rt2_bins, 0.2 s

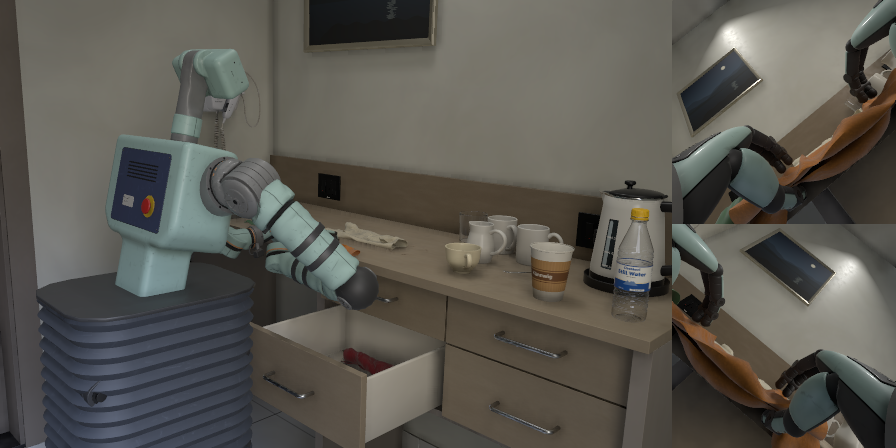R 467 -78 849, 81 17 -56, 57 0 82, 27, tips 13 19 104, 18 59 105, 3 58 105. L 468 62 849, 81 -17 -56, -57 0 -82, 27, tips 13 -19 104, 18 -59 105, 4 -58 105. Base. Camera -674 -1306 1259, 67 71 -20, 73 -69 2

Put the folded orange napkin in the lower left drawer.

0 128 128 127 128 130 128 190 128 130 128 128 126 128 128 126 128 127 128 127 128 130 128 190 128 127 128 128 130 128 128 130 128 128 128 128
